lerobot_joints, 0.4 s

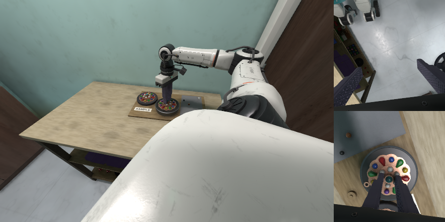R joints 38 91 -38 97 -89 90 -163, 365 -536 82, 0 0 -100, 18 98 0, 27. L joints -23 146 49 67 136 -115 23, 417 308 455, 0 0 -100, 0 100 0, 128. Torso joints 330. Base. Head -61 43. Camera 110 -72 485, 36 -64 -68, -87 -49 0
{"right_j1.pos": 38.0, "right_j2.pos": 91.1, "right_j3.pos": -37.8, "right_j4.pos": 97.4, "right_j5.pos": -88.9, "right_j6.pos": 90.3, "right_j7.pos": -163.2, "right_grip.pos": 21, "left_j1.pos": -23.0, "left_j2.pos": 146.4, "left_j3.pos": 48.9, "left_j4.pos": 66.7, "left_j5.pos": 136.1, "left_j6.pos": -114.8, "left_j7.pos": 23.2, "left_grip.pos": 100, "t1.pos": 330.2, "forward.pos": 0.0, "left.pos": 0.0, "turn_left.pos": 0.0, "pan.pos": -60.9, "tilt.pos": 42.9}

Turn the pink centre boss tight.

{"right_j1.pos": 38.0, "right_j2.pos": 91.4, "right_j3.pos": -37.9, "right_j4.pos": 97.6, "right_j5.pos": -88.9, "right_j6.pos": 90.1, "right_j7.pos": -164.0, "right_grip.pos": 0, "left_j1.pos": -23.0, "left_j2.pos": 146.4, "left_j3.pos": 48.9, "left_j4.pos": 66.7, "left_j5.pos": 136.1, "left_j6.pos": -114.8, "left_j7.pos": 23.2, "left_grip.pos": 100, "t1.pos": 330.2, "forward.pos": -0.1, "left.pos": 0.0, "turn_left.pos": 0.0, "pan.pos": -60.9, "tilt.pos": 42.9}
